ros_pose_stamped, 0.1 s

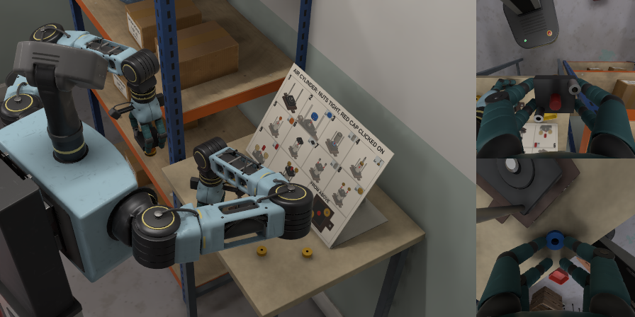R 370 -48 15, -2 3 -100, -84 -54 0, 22, tips 19 -20 130, 19 19 131, -19 13 129, -19 -12 129. L 329 134 194, 0 0 -100, 25 97 0, 52, tips 19 33 131, 19 -35 131, -19 -35 131, -19 34 131. Base. Camera -340 -859 1255, 51 51 -69, 71 -70 1
right_pose: {position: {x: 0.3698, y: -0.0481, z: 0.0152}, orientation: {x: -0.877, y: 0.480, z: 0.016, w: 0.006}}
right_gripper: {position: 0.0225}
right_thumb: {thumb_x: 0.0186, thumb_y: -0.0199, thumb_z: 0.1303}
right_index: {index_x: 0.0186, index_y: 0.0187, index_z: 0.1305}
right_middle: {middle_x: -0.0186, middle_y: 0.0134, middle_z: 0.1288}
right_ring: {ring_x: -0.0186, ring_y: -0.0123, ring_z: 0.1290}
left_pose: {position: {x: 0.3294, y: 0.1340, z: 0.1944}, orientation: {x: -0.128, y: -0.992, z: 0.001, w: 0.002}}
left_gripper: {position: 0.0521}
left_thumb: {thumb_x: 0.0186, thumb_y: 0.0334, thumb_z: 0.1307}
left_index: {index_x: 0.0186, index_y: -0.0349, index_z: 0.1312}
left_middle: {middle_x: -0.0186, middle_y: -0.0345, middle_z: 0.1312}
left_ring: {ring_x: -0.0186, ring_y: 0.0339, ring_z: 0.1312}
base: {forward: 0.0000, left: 0.0000, turn_left: 0.000}

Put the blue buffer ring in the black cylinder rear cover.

right_pose: {position: {x: 0.3702, y: -0.0484, z: 0.0346}, orientation: {x: -0.871, y: 0.492, z: 0.015, w: 0.010}}
right_gripper: {position: 0.0075}
right_thumb: {thumb_x: 0.0186, thumb_y: -0.0119, thumb_z: 0.1283}
right_index: {index_x: 0.0186, index_y: 0.0057, index_z: 0.1265}
right_middle: {middle_x: -0.0186, middle_y: 0.0064, middle_z: 0.1268}
right_ring: {ring_x: -0.0186, ring_y: -0.0053, ring_z: 0.1270}
left_pose: {position: {x: 0.3293, y: 0.1340, z: 0.1954}, orientation: {x: -0.128, y: -0.992, z: 0.001, w: 0.002}}
left_gripper: {position: 0.0371}
left_thumb: {thumb_x: 0.0186, thumb_y: 0.0176, thumb_z: 0.1279}
left_index: {index_x: 0.0186, index_y: -0.0098, index_z: 0.1253}
left_middle: {middle_x: -0.0186, middle_y: -0.0094, middle_z: 0.1252}
left_ring: {ring_x: -0.0186, ring_y: 0.0100, ring_z: 0.1254}
base: {forward: 0.0000, left: 0.0001, turn_left: 0.000}
